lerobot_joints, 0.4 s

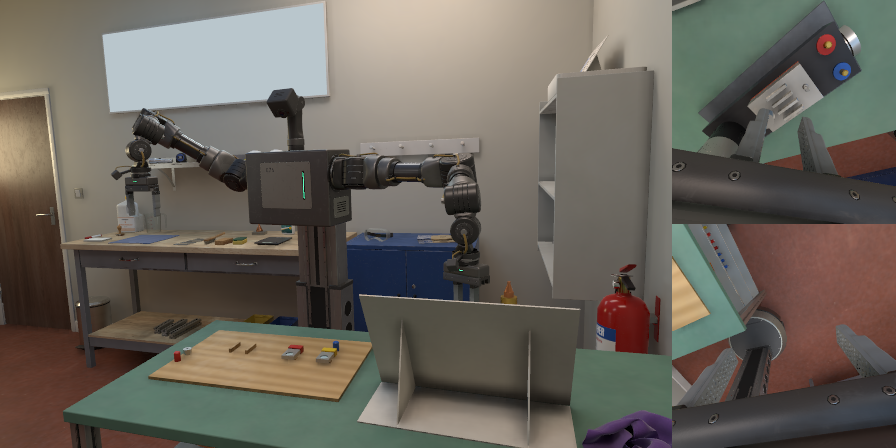R joints 141 46 -130 115 -76 30 151, 454 -364 391, 0 0 -100, 0 -100 0, 110. L joints 99 81 -115 73 -74 6 -119, 375 704 150, 0 0 -100, -37 -93 0, 34. Torso joints 869. Base. Camera 1630 1007 557, -87 -47 -14, -47 88 -4
{"right_j1.pos": 141.1, "right_j2.pos": 45.8, "right_j3.pos": -130.3, "right_j4.pos": 115.0, "right_j5.pos": -75.9, "right_j6.pos": 30.0, "right_j7.pos": 150.6, "right_grip.pos": 100, "left_j1.pos": 98.6, "left_j2.pos": 81.0, "left_j3.pos": -114.9, "left_j4.pos": 73.1, "left_j5.pos": -74.4, "left_j6.pos": 6.0, "left_j7.pos": -119.3, "left_grip.pos": 31, "t1.pos": 868.5, "forward.pos": 0.0, "left.pos": 0.0, "turn_left.pos": 0.0}

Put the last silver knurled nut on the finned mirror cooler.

{"right_j1.pos": 141.1, "right_j2.pos": 45.8, "right_j3.pos": -130.3, "right_j4.pos": 115.1, "right_j5.pos": -75.8, "right_j6.pos": 30.0, "right_j7.pos": 150.7, "right_grip.pos": 100, "left_j1.pos": 102.4, "left_j2.pos": 76.3, "left_j3.pos": -114.4, "left_j4.pos": 91.0, "left_j5.pos": -77.4, "left_j6.pos": 2.6, "left_j7.pos": -95.3, "left_grip.pos": 31, "t1.pos": 868.5, "forward.pos": 0.0, "left.pos": 0.0, "turn_left.pos": 0.0}
